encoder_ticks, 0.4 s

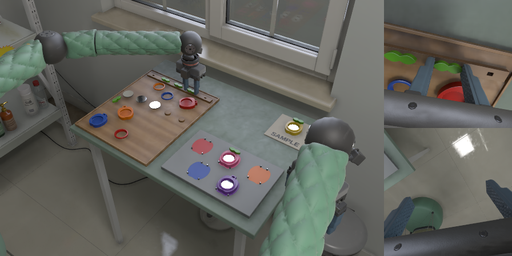R joints 109 66 -95 93 98 -102 28, 774 -525 269, 0 0 -100, 0 -100 0, 110. L joints 87 32 -89 66 88 -88 52, 992 254 33, 0 0 -100, 31 -95 0, 41. Torso joints 527. Camera 274 -820 995, 41 62 -67, 82 -57 -2
3290,2794,966,3107,3167,893,2367,110,3034,2416,1035,2798,3046,1051,2637,41,527

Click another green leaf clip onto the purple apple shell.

3292,2794,967,3106,3168,891,2367,110,3072,2403,1035,2838,3066,1018,2690,31,524
